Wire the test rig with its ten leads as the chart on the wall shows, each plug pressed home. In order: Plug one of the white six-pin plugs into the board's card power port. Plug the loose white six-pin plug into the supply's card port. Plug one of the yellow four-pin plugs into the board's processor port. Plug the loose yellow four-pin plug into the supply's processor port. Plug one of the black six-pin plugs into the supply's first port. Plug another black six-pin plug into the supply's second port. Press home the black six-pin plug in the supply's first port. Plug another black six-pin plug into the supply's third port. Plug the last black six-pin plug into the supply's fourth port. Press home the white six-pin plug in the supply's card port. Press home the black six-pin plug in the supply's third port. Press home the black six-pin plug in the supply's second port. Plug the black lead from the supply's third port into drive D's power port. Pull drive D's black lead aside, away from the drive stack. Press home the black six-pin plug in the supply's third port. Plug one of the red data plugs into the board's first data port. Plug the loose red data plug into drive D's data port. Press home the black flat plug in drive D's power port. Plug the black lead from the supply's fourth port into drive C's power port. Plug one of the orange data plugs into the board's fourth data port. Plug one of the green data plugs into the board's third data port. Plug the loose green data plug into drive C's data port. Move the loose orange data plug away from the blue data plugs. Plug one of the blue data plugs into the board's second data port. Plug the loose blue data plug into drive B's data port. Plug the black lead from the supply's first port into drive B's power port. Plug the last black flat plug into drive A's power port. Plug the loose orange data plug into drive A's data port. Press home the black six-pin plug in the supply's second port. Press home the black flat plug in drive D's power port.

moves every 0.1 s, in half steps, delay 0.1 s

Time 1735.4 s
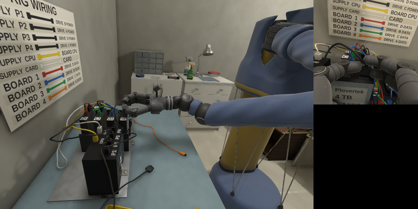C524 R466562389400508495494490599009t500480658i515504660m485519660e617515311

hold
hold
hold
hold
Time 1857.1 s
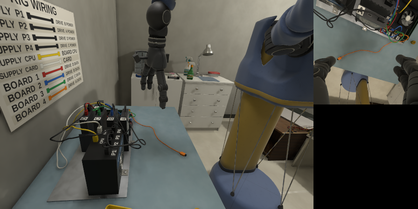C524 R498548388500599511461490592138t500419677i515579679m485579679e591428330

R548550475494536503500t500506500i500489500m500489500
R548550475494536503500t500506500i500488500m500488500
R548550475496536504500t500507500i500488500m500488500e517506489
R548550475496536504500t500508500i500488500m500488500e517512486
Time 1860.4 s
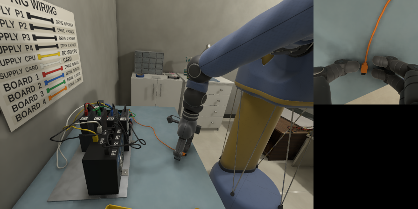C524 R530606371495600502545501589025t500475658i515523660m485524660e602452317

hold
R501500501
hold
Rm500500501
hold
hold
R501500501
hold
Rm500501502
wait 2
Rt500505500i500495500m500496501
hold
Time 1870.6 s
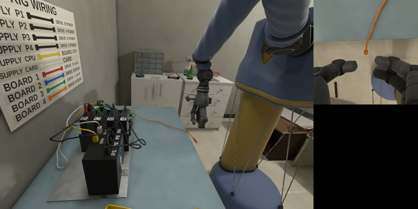C524 R559597413499597476501524597034t500471659i515527660m485527660e555448349

R501496504
hold
hold
R501480501
R503466503
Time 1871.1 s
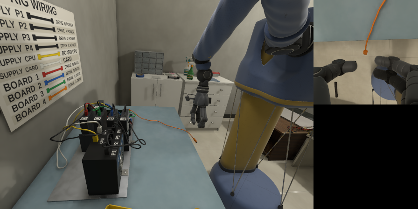C524 R559596413499597476501524597034t500471659i515527660m485527660e555448349

R503472503
hold
hold
hold
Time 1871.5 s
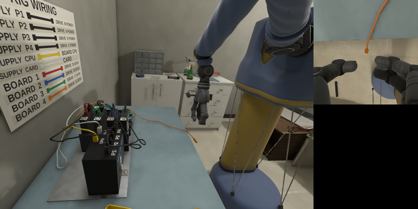C524 R559592413499597476501524597034t500471659i515527660m485527660e557444348

hold
hold
R504496501
hold
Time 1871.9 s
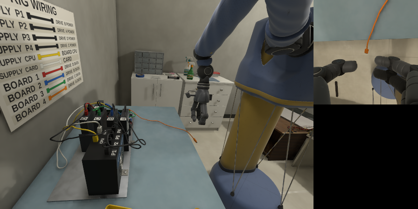C524 R559592413499597476501524597034t500471659i515527660m485527660e557444348

R503498500
hold
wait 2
Rt500498502i500503502m500503502
Rt500486512i500516512m500516512
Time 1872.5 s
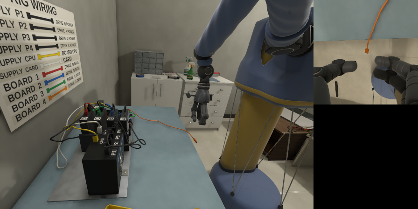C524 R559592413499597476501524597034t500471659i515527660m485527660e557444348

Rt500463520i500538519m500538519
Rt500450516i500547515m500547515
Rt500456505i500540506m500540506
Rt500475498i500522500
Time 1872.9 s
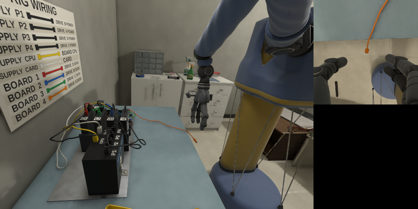C524 R559592413499597476501524597106t500435679i515564680m485564679e557444348

Rt500489497i500513498m500513498
hold
Rt500498499
Rt500508500i500492500m500492500
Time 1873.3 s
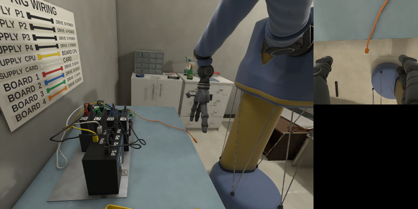C524 R559592413499597476501524597152t500409677i515589679m485589679e557444348

R503500503497498500500t500512500i500489500m500489500
R501502504496496499500t500512500i500490499m500490499e478494524
R500504506496496499500t500509499i500491499m500490499e473486538
R500504503494498500500t500506499i500490499m500490499e473482538
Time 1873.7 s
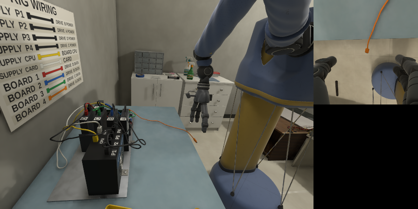C524 R559592413500597474500526597136t500420677i515579679m485579679e555444350

R503502503494498500500t500505500i500489500m500488500e474484536
R503502503496498499500t500506500i500488500m500488500e478488532
R500502503496498499500t500507500i500488500m500487500
R500504503496496499500t500508500i500488500m500488500
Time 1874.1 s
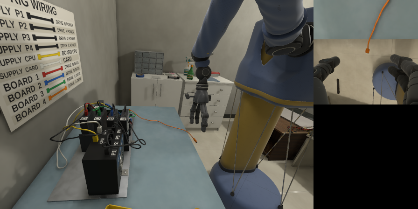C524 R559594413501596471498529596114t500428677i515565678m485565678e549440359

R503504503494496500500t500508500i500488500m500488500
R503502503494498500500t500509500i500488500m500488500
R501502504496498499500t500509500i500488500m500488500
R503502503496498499500t500509500i500488500m500488500
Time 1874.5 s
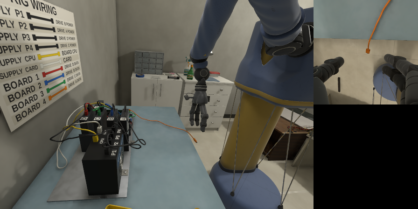C524 R559595413503594467497533594089t500438677i515550678m485549678e545441363

R503504503494498500500t500509500i500488500m500488500
R501504504494498500500t500510500i500488500m500488500
R501502504496498499500t500512500i500488500m500488500e481498532
R500502503496496499500t500512500i500488500m500488500e481488535
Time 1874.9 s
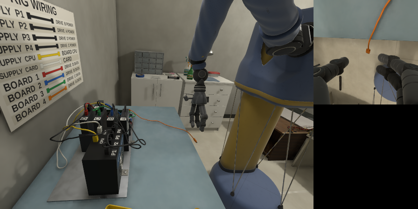C524 R559596413504593464495536593063t500450677i515536678m485535678e541443367

R500504503494496500500t500512500i500488500m500489500e478490538
R501504504496498499500t500512500i500495500m500495500
R503502503496498499500t500512500i500495500m500496500
R503502503496498499500t500512500i500498500e486506520
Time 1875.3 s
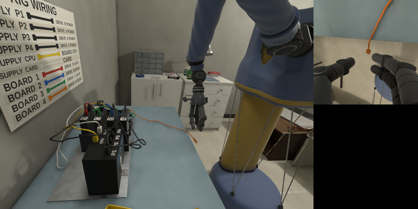C524 R559597414506592461494539592035t500465677i515523678m485522678e537441374

R501504504496498499500t500501499i500497499m500497499
R501504504494498500500t500503499i500495499m500495499
R501502504494498500500i500499500m500499500
R501502501496496499500t500507499i500497499m500498499
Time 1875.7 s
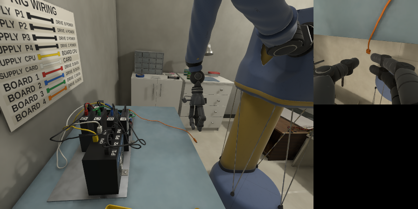C524 R559599414507591458492542590024t500473676i515520678m485519677e534442379

R501502501496496499500t500509498i500495498m500496498
R501504501494498497500t500510497i500494498m500494498
R501504504493498498500t500497501i500503501m500503501
R501504504494498500500t500495503i500506502m500506502
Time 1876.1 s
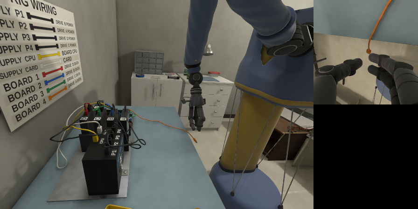C524 R559600414509589455491545589010t500483674i515515676m485515676e532444382

R501502504496498499500e487500527
R503502503496498499500t500499501e485494534
R503504503496496499500e485494537
R500504503496496499500e487500532
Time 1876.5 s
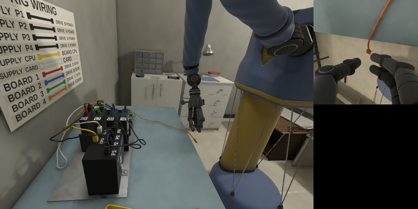C524 R559601414511587452490549587020t500478677i515520678m485520678e529445388

R500502503496498499500e490508521
R503502503496498499500
R503504503496498499500
R500504503494498500500
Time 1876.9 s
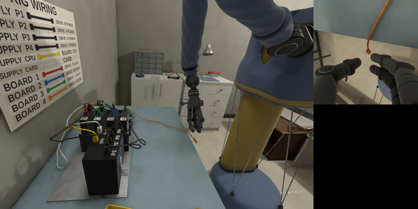C524 R559602414513585450489552585020t500478677i515520678m485520678e527445392

R500502503494498500500
R501502504496498499500
R500504503496498499500
R500504503496498499500
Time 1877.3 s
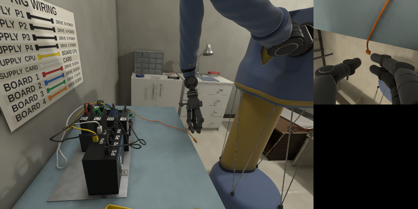C524 R558603414515584447488555583020t500478677i515520678m485520678e525448395

R500502503
R499502501497498500500
hold
R499500501
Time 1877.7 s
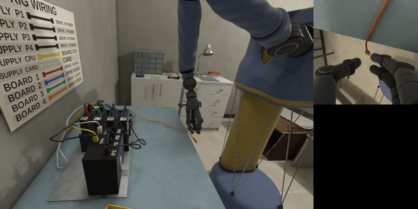C524 R558604414516582446487556582020t500478677i515520678m485520678e523450398

R499500501
R499502501
R499500501
R497500500
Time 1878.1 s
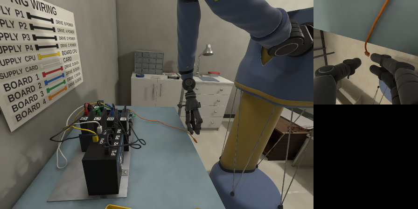C524 R557605414516582445487557581020t500478677i515520678m485520678e523450398

R497500500
R497500503
R497500503
R499500501
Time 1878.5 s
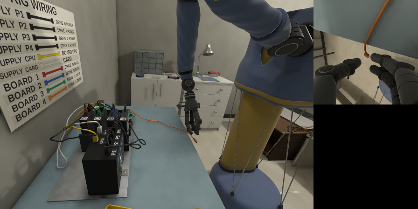C524 R556606414516582445487557581020t500478677i515520678m485520678e523450398

hold
hold
R504506496
R504516490
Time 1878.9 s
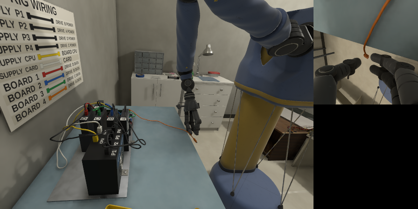C524 R556606414516582445487557581020t500478677i515520678m485520678e523450398

R504520487499502499500
R506518489
R507514490
R506510492
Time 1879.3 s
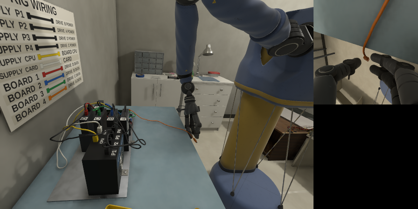C524 R557610411517582444488558581020t500478677i515520678m485520678e522453400

R504508493
R503506494
hold
hold
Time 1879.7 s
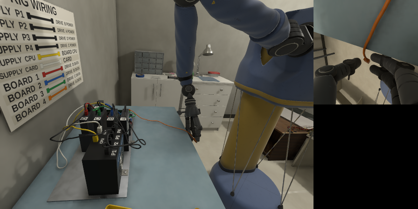C524 R557613409517582445488557581020t500478677i515520678m485520678e521453401

hold
R503498503
R503500503
hold
hold
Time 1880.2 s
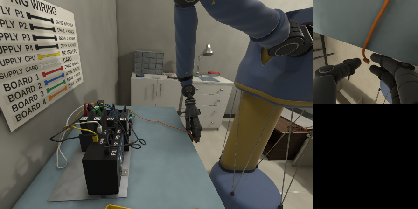C524 R557613409516582445488557581020t500478677i515520678m485520678e521454401

hold
Rt500505500i500495500m500496500
hold
Rt500505500i500495500m500496500
Rt500505500i500495500m500496500
Rt500505500i500495500m500496500
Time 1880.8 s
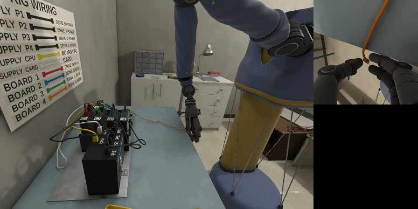C524 R557613409516582445488557581011t500483677i515516678m485517678e521454401

Rt500505500i500495500m500495500
Rt500505500i500495500m500495500
Rt500500499i500500499m500495500
Rt500499499i500501499m500495500
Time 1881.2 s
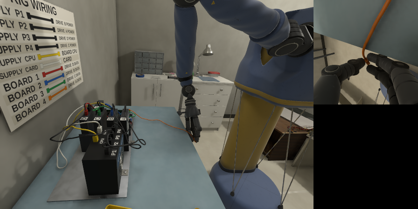C524 R557613409516582445488557581001t500488677i515512679m485512678e521454401

Rt500504498i500496498m500499499
Rt500510497i500491498m500496498
Rt500512496i500490497m500496497
Rt500508497i500492497m500497498
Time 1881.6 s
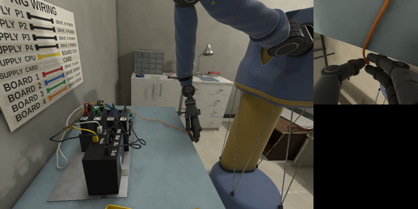C524 R557613409516582445488557581000t500489676i515511678m485508677e521454401

Rt500508497i500490496m500498499
hold
Ri500489496
Rt500508496m500498499
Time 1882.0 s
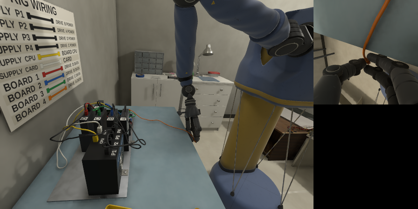C524 R557613409516582445488557581000t500491676i515511678m485506676e521454401

R501492504t500509496i500488495m500497499
R500484511
R500476517
R500474517
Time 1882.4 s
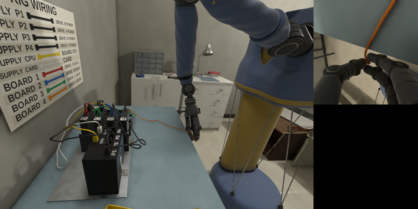C524 R557611411516582445488557581000t500491676i515511678m485505676e521453401

R498468513500502497500t500510496i500487495
R494458508502508490500m500497499
R487450501506514483500e520454480
R480444497509522480500t500511495i500486494m500496498e526434486
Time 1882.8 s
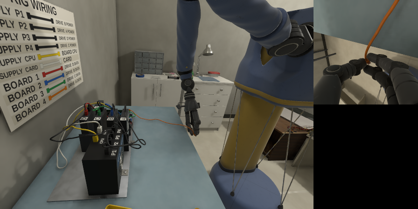C524 R556604413518582445494556582000t500491676i515511679m485505676e523449397

R475448494511528486500e530436482
R472458497514532492500i500485494m500496498e531448472
R470468495516532496500
R469476494516532499500
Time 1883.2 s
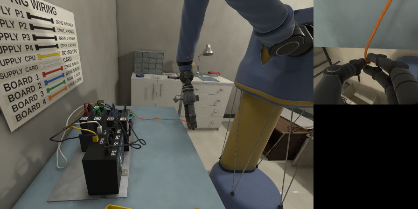C524 R550594412515585450518548586000t500491676i515511679m485504675e530436392

R469478494517534500500
R469480494518534502500
R470480495520532500500
R469480497520532500500
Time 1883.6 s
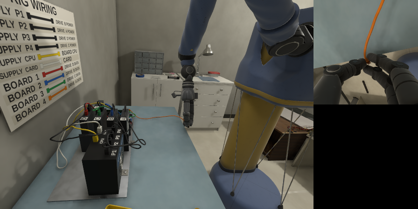C524 R542591410503591459539537584000t500491676i515511679m485504675e539427382

R468480495518534499500
R469482494518534499500
R469482494518532502500
R470480490518534502500
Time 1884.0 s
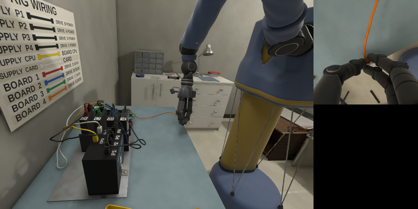C524 R535587409496596472560525576000t500491676i515511679m485504675e551420369

R470478490517534503500
R470478487517534503500
R470478487517534506500
R470478484518532507500
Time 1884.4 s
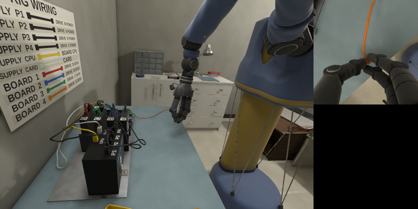C524 R528583407489598486577518561000t500491676i515511679m485504675e566417355

R472478483518532507500
R473480481517534509500e577514436
R472480483518532510500e576518440
R472478483520532509500
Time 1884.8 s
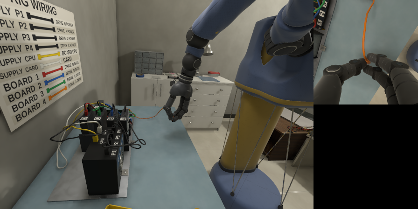C524 R521580403481598502589516542000t500491676i515511679m485504675e583418341

R473478481520532506500
R473478481520532506500
R472478483520532506500e553546451
R471478481521532505500e543552455
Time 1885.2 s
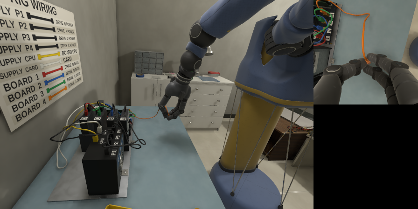C524 R515575400480596521596515522000t500491676i515511679m485504675e598422330

R471478478520534503500
R468476478517534503500
R466476480517534503500
R464474477516534504500
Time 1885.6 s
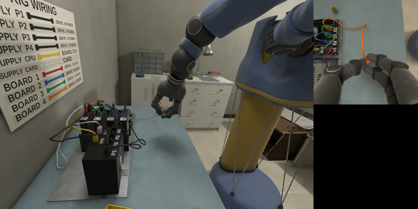C524 R508571395485591539599516500000t500491676i515511679m485504675e605428324

R462472473513534504500
R461468468511534506500
R458466468510536507500
R457464467510536507500
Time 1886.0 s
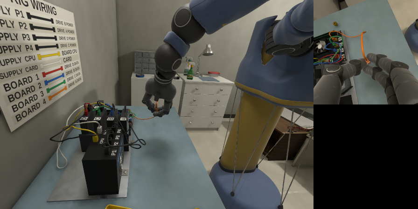C524 R499565388493586550595521476000t500491676i515511678m485504675e601429325

R455464468510536507500
R455466466510534507500
R466474474508526506500i500484493
R485486490504514504500
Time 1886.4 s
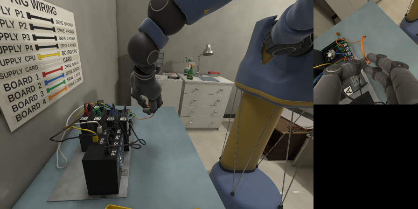C524 R490558381503582557584529454000t500491676i515511678m485504675e592426331

hold
hold
R503496503
hold
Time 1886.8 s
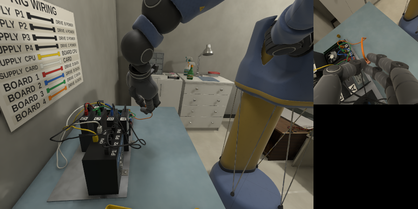C524 R489557380504582558582530451000t500491676i515511678m485504675e589426332

hold
R500498503
hold
hold
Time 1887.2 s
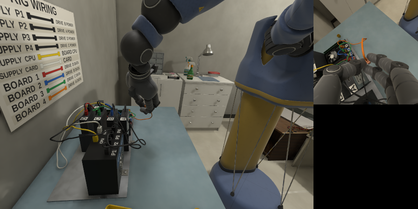C524 R488557380504582558582530451000t500491676i515511678m485504675e589426333

hold
R489498500497500497500
R475500500494502494500
R467504501496504493500
R469504500496504493500
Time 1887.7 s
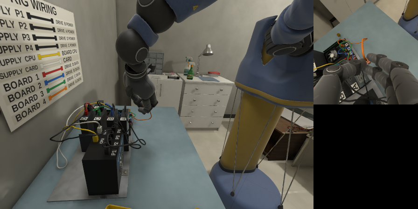C524 R485558380506583556582528450000t500491676i515511678m485504675e585425335

R470502495494504494500
R475498497494504497500
R484498501
R496496501499500499500
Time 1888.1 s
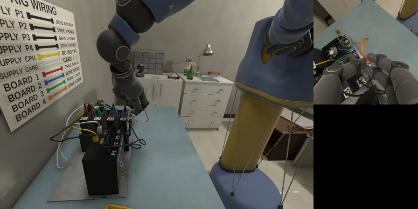C524 R479559379512584553582522447000t500491676i515511678m485504675e575425342

hold
hold
R503498503
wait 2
R506494503494514503500
